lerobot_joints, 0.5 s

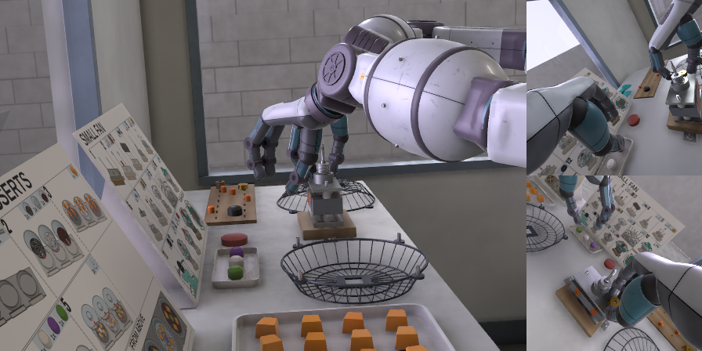R joints 133 57 -93 127 66 -65 51, 666 -121 114, 0 0 -100, 90 43 0, 22, tips 22 37 153, 30 80 154, 6 78 154. L joints 115 59 -76 120 66 -43 25, 744 97 147, 25 -24 -94, -69 64 -35, 40, tips 22 -28 153, 30 -88 154, 6 -88 154. Torso joints 278. Base. Camera 707 1263 386, 5 -98 -20, -100 -4 -5
{"right_j1.pos": 132.5, "right_j2.pos": 57.1, "right_j3.pos": -92.7, "right_j4.pos": 127.3, "right_j5.pos": 66.4, "right_j6.pos": -64.7, "right_j7.pos": 51.0, "right_grip.pos": 18, "right_thumb_x.pos": 21.8, "right_thumb_y.pos": 36.7, "right_thumb_z.pos": 153.2, "right_index_x.pos": 29.8, "right_index_y.pos": 79.6, "right_index_z.pos": 154.4, "right_middle_x.pos": 5.9, "right_middle_y.pos": 78.1, "right_middle_z.pos": 154.4, "left_j1.pos": 115.5, "left_j2.pos": 58.6, "left_j3.pos": -75.7, "left_j4.pos": 119.8, "left_j5.pos": 66.4, "left_j6.pos": -43.2, "left_j7.pos": 25.5, "left_grip.pos": 34, "left_thumb_x.pos": 21.6, "left_thumb_y.pos": -27.7, "left_thumb_z.pos": 153.3, "left_index_x.pos": 29.6, "left_index_y.pos": -88.3, "left_index_z.pos": 154.4, "left_middle_x.pos": 6.1, "left_middle_y.pos": -88.4, "left_middle_z.pos": 154.3, "t1.pos": 277.6, "forward.pos": 0.0, "left.pos": 0.0, "turn_left.pos": 0.0}

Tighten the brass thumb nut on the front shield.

{"right_j1.pos": 132.5, "right_j2.pos": 57.0, "right_j3.pos": -92.8, "right_j4.pos": 127.3, "right_j5.pos": 66.4, "right_j6.pos": -64.8, "right_j7.pos": 50.9, "right_grip.pos": 1, "right_thumb_x.pos": 22.7, "right_thumb_y.pos": 50.2, "right_thumb_z.pos": 150.7, "right_index_x.pos": 29.9, "right_index_y.pos": 69.8, "right_index_z.pos": 152.8, "right_middle_x.pos": 5.8, "right_middle_y.pos": 70.5, "right_middle_z.pos": 153.1, "left_j1.pos": 115.5, "left_j2.pos": 58.6, "left_j3.pos": -75.7, "left_j4.pos": 119.7, "left_j5.pos": 66.4, "left_j6.pos": -43.2, "left_j7.pos": 25.4, "left_grip.pos": 33, "left_thumb_x.pos": 21.8, "left_thumb_y.pos": -27.7, "left_thumb_z.pos": 153.3, "left_index_x.pos": 29.6, "left_index_y.pos": -87.6, "left_index_z.pos": 154.0, "left_middle_x.pos": 6.1, "left_middle_y.pos": -87.6, "left_middle_z.pos": 154.5, "t1.pos": 277.5, "forward.pos": -0.1, "left.pos": -0.2, "turn_left.pos": 0.0}
